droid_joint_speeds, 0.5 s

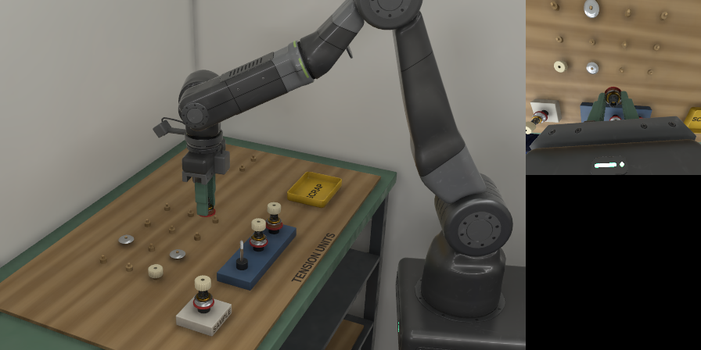R joints -5 32 84 0 64 -166, 552 -22 108, 1 0 -100, -15 -99 -1, 27. Torso joints 412. Camera 285 1140 780, 12 -88 -46, -99 -14 0

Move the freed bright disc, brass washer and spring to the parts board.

[-0.37, -0.27, 0.38, 0.00, -0.10, 0.01, 0.82, 0.000]
